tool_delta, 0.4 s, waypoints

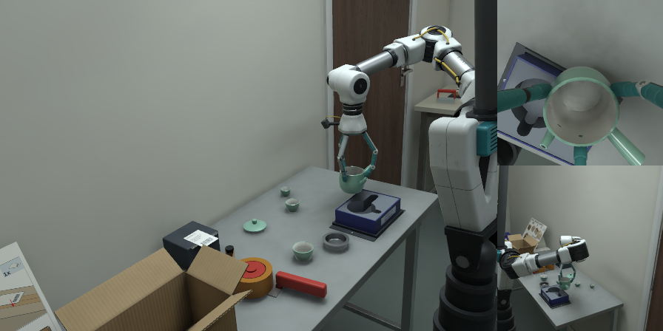R 281 595 1316, 0 100 0, 67 0 74, 71, tips 0 -41 198, 37 22 199, -36 21 199. Base. Camera 1529, -3 38 93, 100 8 0

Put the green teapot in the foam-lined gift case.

R439452507500499468485t500526495i462480489m537480489
